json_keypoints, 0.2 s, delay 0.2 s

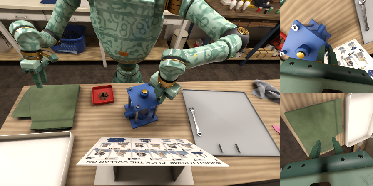R 445 -315 172, 34 -2 -94, 91 25 33, 38. L 444 227 192, 0 0 -100, 56 83 0, 12. Base. Camera 770 148 660, -59 -2 -81, -14 99 8
{"right": {"points": [404.2, -312.3, 284.6, 418.7, -322.3, 162.4, 471.7, -308.0, 181.3]}, "left": {"points": [444.1, 226.7, 312.5, 452.8, 240.3, 192.5, 434.8, 213.9, 192.4]}, "base": [0.0, 0.0, 0.000]}

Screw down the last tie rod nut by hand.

{"right": {"points": [404.3, -312.6, 284.5, 418.8, -322.6, 162.2, 471.8, -308.3, 181.1]}, "left": {"points": [445.6, 226.4, 312.0, 454.3, 227.1, 191.9, 434.4, 225.3, 192.1]}}
